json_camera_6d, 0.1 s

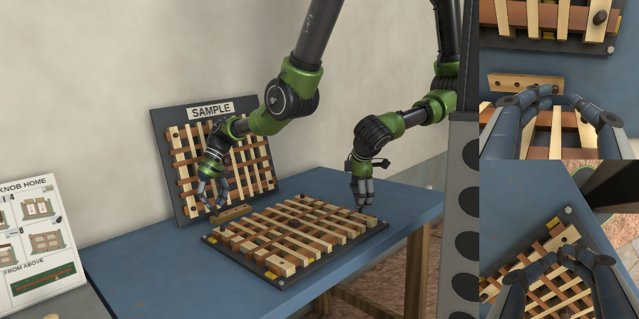R 360 128 1041, 8 96 26, 11 25 -96, 5, tips 0 -11 145, 12 13 146, -12 10 146. L -84 141 1144, 8 96 25, -80 21 -56, 21, tips 0 20 145, 12 -19 147, -12 -18 147. Base. Camera 494, -8 -96 -25
{"right": {"position": [0.360, 0.128, 1.041], "rotation": [0.991, -0.102, 0.083, 0.106, 0.252, -0.962], "gripper": 0.005, "thumb": [0.000, -0.011, 0.145], "index": [0.012, 0.013, 0.146], "middle": [-0.012, 0.010, 0.146]}, "left": {"position": [-0.084, 0.141, 1.144], "rotation": [0.590, 0.158, -0.792, -0.804, 0.210, -0.557], "gripper": 0.021, "thumb": [0.000, 0.020, 0.145], "index": [0.012, -0.019, 0.147], "middle": [-0.012, -0.018, 0.147]}, "base": [0.000, 0.000, 0.000]}

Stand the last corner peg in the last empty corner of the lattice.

{"right": {"position": [0.374, 0.135, 1.037], "rotation": [0.988, -0.112, 0.104, 0.128, 0.241, -0.962], "gripper": 0.000, "thumb": [0.000, -0.006, 0.144], "index": [0.012, 0.008, 0.145], "middle": [-0.012, 0.007, 0.145]}, "left": {"position": [-0.082, 0.150, 1.154], "rotation": [0.608, 0.154, -0.779, -0.790, 0.219, -0.573], "gripper": 0.021, "thumb": [0.000, 0.019, 0.145], "index": [0.012, -0.018, 0.147], "middle": [-0.012, -0.019, 0.147]}, "base": [0.000, 0.000, 0.000]}
